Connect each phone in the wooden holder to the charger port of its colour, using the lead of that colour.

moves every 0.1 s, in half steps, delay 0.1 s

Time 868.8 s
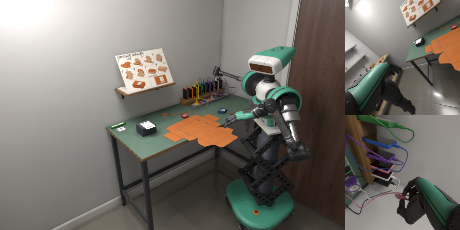C524 R607663828573541555440500580001t518536606i518559608m506545563r490543556l478542551e664664762 L579657546475596511589527464096t515512623i521394624m504394625r487393622l472396602e658686528

R488506529
R477510560
R464516588i501494497
R457520600t500506497i501493496
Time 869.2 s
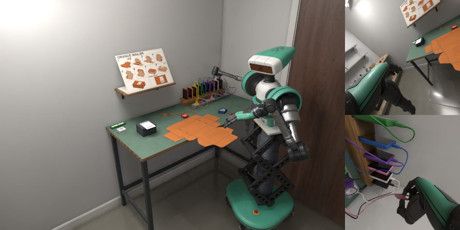C524 R604664837573541554440500580001t518536606i518559608m506545563r490543556l478542551e658662764 L579657546475596511589527464096t515512623i521394624m504394625r487393622l472396602e658686528

R459526597t501508496i502491495e441462518
R464532581t501509496i502490495e446462515
R472538557t501510495i502490494
R480540537t501511495i502489494
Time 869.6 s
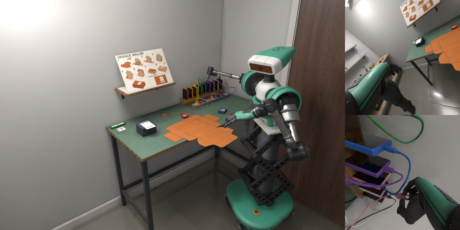C524 R596671855574541554441501581001t518536606i519559607m506545563r490543556l478542551e647655767 L579657546475596511589527464096t515512623i521394624m504394625r487393622l472396602e658686528

R486532522502498501500
R492524511
R496512505t502510496i501490495
Rt501506497i500494497
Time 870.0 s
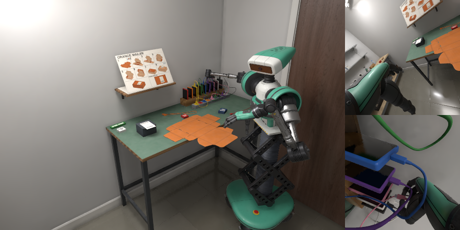C524 R594677859573541555440500580001t517536606i520558607m506545563r490543556l478542551e643653768 L579657546475596511589527464096t515512623i521394624m504394625r487393622l472396602e658686527

Rt501505498i500495498
hold
hold
R500508500506506505500
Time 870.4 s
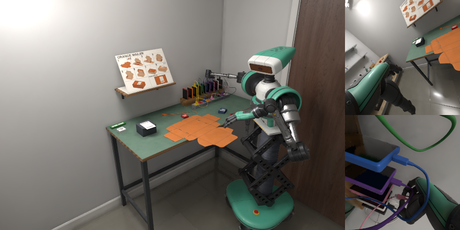C524 R594677860573541555440500580001t518536606i519559608m506545563r490543556l478542551e644653768 L579657546475596511589527464096t515512623i521394624m504394625r487393622l472396602e658686527

R500516497511510508500
R498516499508508506500t500505498
R500512500
R500510500t500504498i500495498
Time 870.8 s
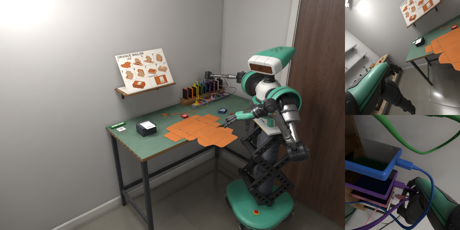C524 R593680859574541553444493583001t517536606i519559608m506545563r490543556l478542551e642653768 L579657546475596511589527464096t515512623i521394624m504394625r487393622l472396602e658686527

R500510500
R500508500
hold
R502502501
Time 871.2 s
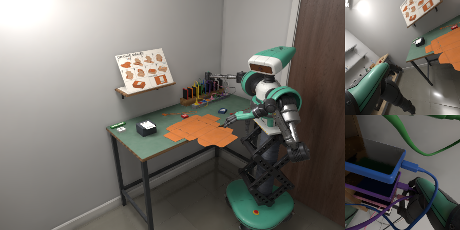C524 R593681859574541553444493583001t517536606i518559608m506545563r490543556l478542551e642653768 L579657546475596511589527464096t515512623i521394624m504394625r487393622l472396602e658686527

Rt501505498i501495497
R500502500
R498502499t501506498i501494497
R500502500500500500500t501507497i501493496
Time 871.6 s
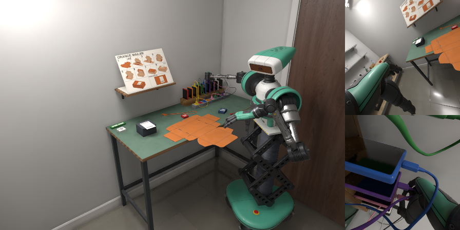C524 R593681859574541553444493583001t517536606i518559608m506545563r490543556l478542551e642653768 L579657546475596511589527464096t515512623i521394624m504394625r487393622l472396602e658686527

R502502501
Rt502508496i502492496
Rt502509495i502491495
hold
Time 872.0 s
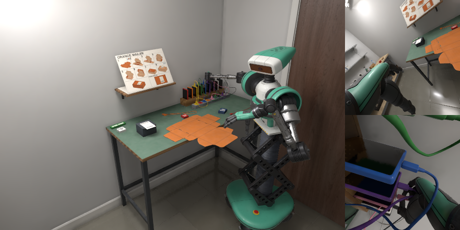C524 R593682859574541553444493583001t517536606i518559608m506545563r490543556l478542551e642653768 L579657546475596511589527464096t515512623i521394624m504394625r487393622l472396602e658686527

hold
hold
R500504500t502514493i502486492l500500501
R500506500t503518489i503482489
R502508501t503519489i502482488
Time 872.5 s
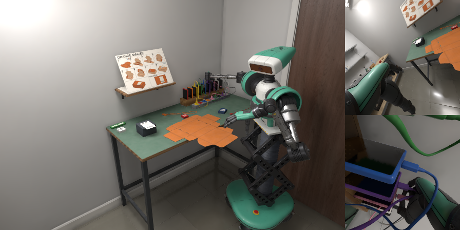C524 R593682859574541553444493583000t517537605i522559608m506545563r490543556l478542551e642653768 L579657546475596511589527464096t515512623i521394624m504394625r487393622l472396602e658686527

R502510501
R502510501l500500499
R502512501i503482489
hold
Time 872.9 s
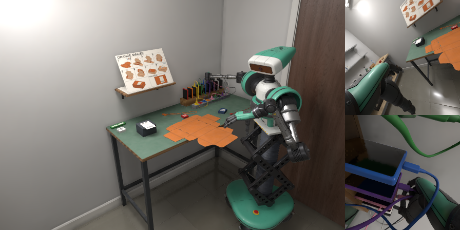C524 R593682859574541553444493583000t515537605i519558607m506545563r490543556l478542551e642653768 L579657546475596511589527464096t515512623i521394624m504394625r487393622l472396602e658686527

hold
hold
R504510501503500502500t507523484i505478485
R506510499508500506500t507525483i505477484
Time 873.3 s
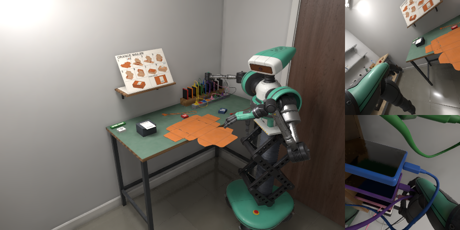C524 R593682859573542554444492582000t514537605i518558607m506545563r490543556l478542551e642653768 L579657546475596511589527464096t515512623i521394624m504394625r487393622l472396602e658686527

R507512498510498507500t507525482
R506512499509498504500i505477483
R506514499508500503500
R504516501504502501500
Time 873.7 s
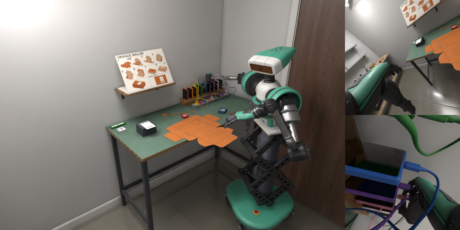C524 R593683859571541558444483581000t514538605i519559607m506545563r490543556l478542551e645655767 L579657546475596511589528464096t515512623i521394624m504394625r487393622l472396602e658686527

R504518501502502501500
R504520501502502501500
R506522502
hold
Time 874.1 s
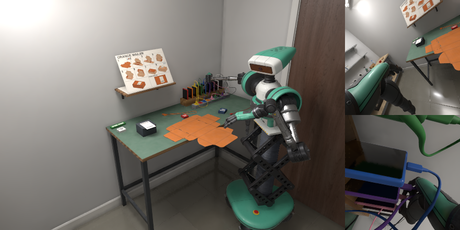C524 R593684858571541558445480581000t514538605i519559607m506545563r490543556l478542551e645655767 L579657546475596511589527464096t515512623i521394624m504394625r487393622l472396602e658686527

hold
R503516502
R503518502
R505520504
R505522504
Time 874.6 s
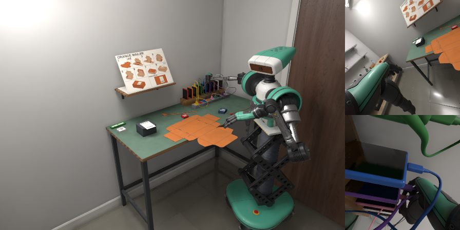C524 R593684858571541558445480581000t514538605i519559607m506545563r490543556l478542551e644655767 L579657545475596511589528464096t515512623i521394624m504394625r487393622l472396602e658686527

R505522504
R505522504
hold
hold
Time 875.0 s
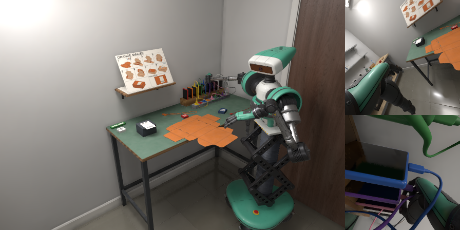C524 R593684858570541558445480581000t513539605i519559607m506545563r490543556l478542551e644655767 L579657545475596511589528464096t515512623i521394624m504394625r487393622l472396602e658686527

hold
R505516504492500494500t508522484i505476484
R504510505487500490500t507520487i504478487
R504504505485500486500t507518489i504480489
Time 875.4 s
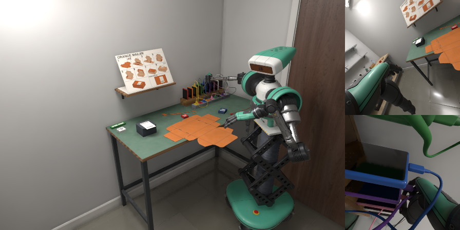C524 R593684858571542556445483582000t513539605i518559607m506545563r490543556l478542551e643655767 L579657545475596511589528464096t515512623i521394624m504394625r487393622l472396602e658686527

R502498504487500488500t507517490i504481490
R500496503489500492500t506516490i503482490
R500494503494500495500
Rt504515492i503485492
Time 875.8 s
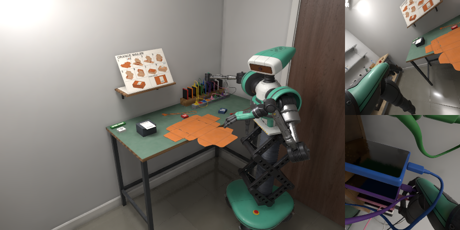C524 R593683859574542553444494583000t516537606i519558607m506545563r490543556l478542551e642653767 L579657546475596511589527464096t515512623i521394624m504394625r487393622l472396602e658686527

Rt503510495i502489495m500500499r499501499
Rt502507497i500492497
hold
Ri500492496
